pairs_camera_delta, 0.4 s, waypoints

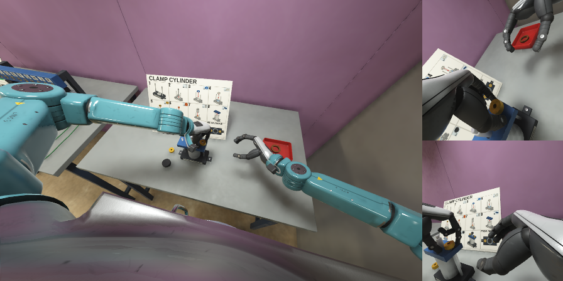R 105 30 569, -83 11 54, 15 -90 41, 46, tips 15 17 125, 21 77 125, 4 77 125. L -37 7 600, -1 59 81, -66 60 -45, 20, tips 15 -22 124, 15 -71 126, 6 -43 74. Base. Head 14 54. Camera 634, 0 -58 -81

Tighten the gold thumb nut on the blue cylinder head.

R: position x=+0 y=+0 z=+0 grip=+1 thumb thumb_x=+0 thumb_y=-1 thumb_z=+0 middle middle_x=+0 middle_y=+0 middle_z=+0 | L: position x=+2 y=-2 z=+0 rotation rx=+0.7 ry=-28.5 rz=-40.2 thumb thumb_x=+0 thumb_y=+1 thumb_z=+0 index index_x=+0 index_y=+0 index_z=+0 middle middle_x=+0 middle_y=-1 middle_z=+0 | base forward=+0 left=+0 turn_left=+0.0
